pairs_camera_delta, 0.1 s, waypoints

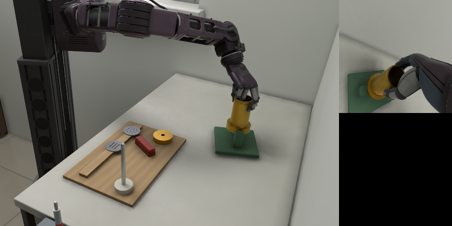R 213 -30 934, -6 87 49, 61 42 -67, 47, tips 13 10 104, 20 70 105, 5 70 105, -9 35 47, -18 35 43. Base. Camera 569, 6 -87 -49

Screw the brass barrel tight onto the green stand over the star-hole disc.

position x=+0 y=-1 z=+1 rotation rx=-0.8 ry=+11.0 rz=+6.3 grip=-15 thumb thumb_x=+2 thumb_y=+19 thumb_z=-3 index index_x=-1 index_y=-12 index_z=-1 middle middle_x=+0 middle_y=-10 middle_z=-2 ring ring_x=+0 ring_y=+0 ring_z=+0 little little_x=+0 little_y=+0 little_z=+0 | base forward=+0 left=+0 turn_left=+0.0
